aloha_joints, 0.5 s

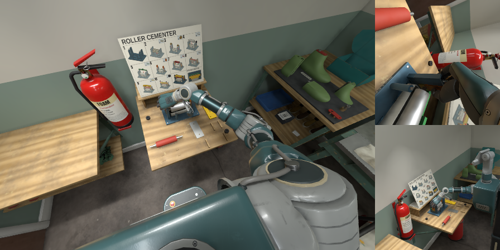R joints 38 33 -47 85 71 -49 -79, 618 -57 95, 56 5 -83, -6 100 2, 17, tips 15 32 124, 21 64 125, 4 64 125, -12 60 122, -28 62 109. Torso joints 804. Base. Head -19 59. Camera 118 -25 689, 48 -16 -86, -32 -95 0
[0.667, 0.568, -0.816, 1.477, 1.245, -0.849, -1.382, 0.17, 0.015, 0.032, 0.124, 0.021, 0.064, 0.125, 0.004, 0.064, 0.125, -0.012, 0.060, 0.122, -0.028, 0.062, 0.109, 0.804, 0.000, 0.000, 0.000, -0.328, 1.033]

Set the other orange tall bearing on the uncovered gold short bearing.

[0.666, 0.568, -0.815, 1.476, 1.245, -0.848, -1.381, 0.24, 0.015, 0.029, 0.125, 0.021, 0.067, 0.125, 0.004, 0.069, 0.125, -0.013, 0.063, 0.122, -0.028, 0.065, 0.109, 0.804, 0.000, 0.000, 0.000, -0.328, 1.032]
